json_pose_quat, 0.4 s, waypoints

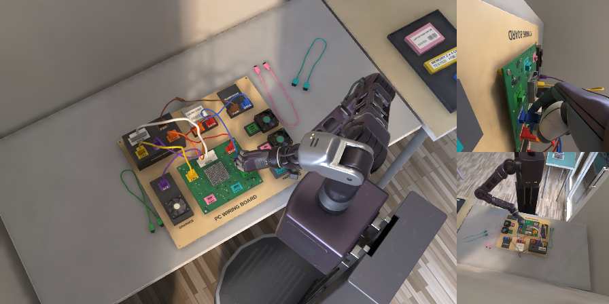R 356 -128 37, 75 -13 -65, 28 95 15, 0, tips 3 34 101, 14 55 106, 6 38 53, -9 36 47, -18 35 43. Base. Camera 12 435 1583, 23 -33 -92, -77 -63 3
{"arm": {"position": [0.356, -0.128, 0.037], "rotation": [0.421, 0.162, 0.892, 0.006], "gripper": 0.000, "thumb": [0.003, 0.034, 0.101], "index": [0.014, 0.055, 0.106], "middle": [0.006, 0.038, 0.053], "ring": [-0.009, 0.036, 0.047], "little": [-0.018, 0.035, 0.043]}, "base": [0.000, 0.000, 0.000]}

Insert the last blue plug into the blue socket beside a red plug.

{"arm": {"position": [0.357, -0.130, 0.035], "rotation": [0.419, 0.161, 0.893, 0.004], "gripper": 0.004, "thumb": [0.003, 0.030, 0.101], "index": [0.012, 0.059, 0.106], "ring": [-0.008, 0.035, 0.048]}, "base": [0.000, 0.000, -0.001]}
